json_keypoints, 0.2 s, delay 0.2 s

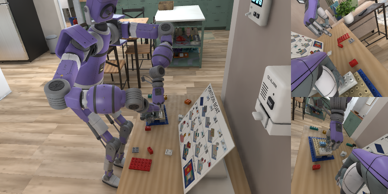R 455 -260 134, -7 3 -100, 35 94 0, 0, tips 21 44 80, 17 48 124, 6 43 74, -10 40 66. L 427 -88 69, -1 0 -100, -40 92 1, 0, tips 21 -44 80, 17 -48 125, 6 -44 74, -10 -40 66. Base. Camera 789 -979 761, -37 77 -52, 92 39 -7
{"right": {"points": [463.4, -262.7, 254.1, 452.0, -269.0, 134.4, 459.0, -250.2, 134.4], "thumb": [21.0, 43.8, 80.3], "index": [17.2, 47.9, 124.2], "middle": [6.0, 43.5, 74.5], "ring": [-10.3, 40.4, 66.5]}, "left": {"points": [427.7, -88.4, 189.0, 423.0, -78.8, 69.0, 431.0, -97.1, 68.9], "thumb": [21.2, -44.1, 80.4], "index": [17.2, -48.1, 124.6], "middle": [6.5, -43.5, 74.1], "ring": [-9.9, -40.0, 66.4]}, "base": [0.0, 0.0, 0.000]}

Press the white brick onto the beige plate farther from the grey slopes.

{"right": {"points": [463.4, -262.7, 253.6, 451.9, -269.0, 133.9, 458.9, -250.3, 133.9], "thumb": [21.0, 44.7, 81.1], "index": [16.9, 48.6, 125.0], "middle": [5.9, 43.0, 74.7], "ring": [-10.3, 40.4, 66.4]}, "left": {"points": [426.3, -86.8, 168.6, 421.6, -77.3, 48.7, 429.6, -95.6, 48.5], "thumb": [21.2, -44.0, 80.3], "index": [17.5, -46.9, 124.8], "middle": [6.5, -43.5, 74.4], "ring": [-9.9, -40.0, 66.2]}}
